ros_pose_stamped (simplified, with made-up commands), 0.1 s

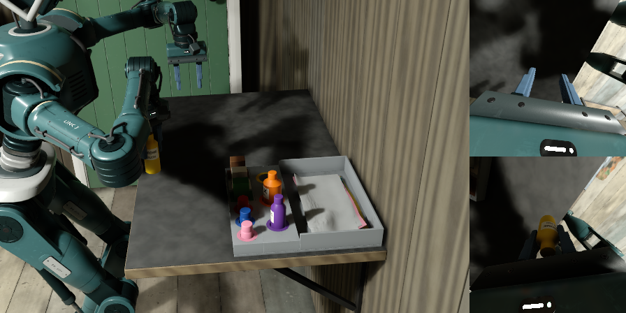R 299 -167 958, -1 -1 -100, -74 -68 1, 37. L 407 128 1005, 0 0 -100, -100 -4 0, 49. Base. Camera 405 -1355 1608, 7 86 -50, 99 -10 -3
right_pose: {position: {x: 0.2990, y: -0.1670, z: 0.9581}, orientation: {x: 0.916, y: -0.401, z: -0.001, w: 0.006}}
right_gripper: {position: 0.0372}
left_pose: {position: {x: 0.4068, y: 0.1277, z: 1.0049}, orientation: {x: -0.722, y: 0.692, z: -0.002, w: 0.000}}
left_gripper: {position: 0.0487}
base: {forward: 0.0000, left: 0.0000, turn_left: 0.000}

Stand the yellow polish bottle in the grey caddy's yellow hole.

right_pose: {position: {x: 0.3202, y: -0.1675, z: 0.9701}, orientation: {x: 0.916, y: -0.401, z: -0.002, w: 0.006}}
right_gripper: {position: 0.0327}
left_pose: {position: {x: 0.4071, y: 0.1275, z: 1.0047}, orientation: {x: -0.722, y: 0.692, z: -0.002, w: 0.000}}
